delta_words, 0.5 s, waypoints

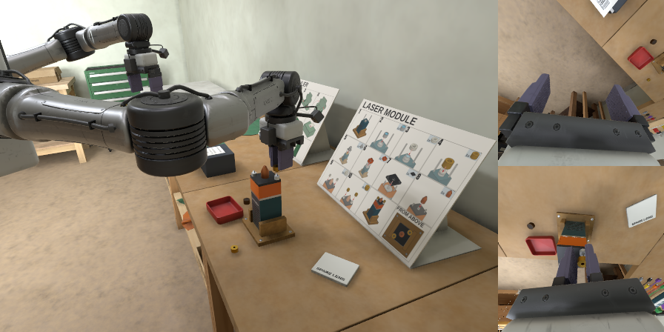R 59 305 704, 0 100 0, 59 0 -80, 17. L -324 165 999, 0 100 0, 77 0 -63, 94. Base. Camera 495, -2 40 91, 100 6 0

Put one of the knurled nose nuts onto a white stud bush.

R down 9 tipaway 0 close 8 B500500500
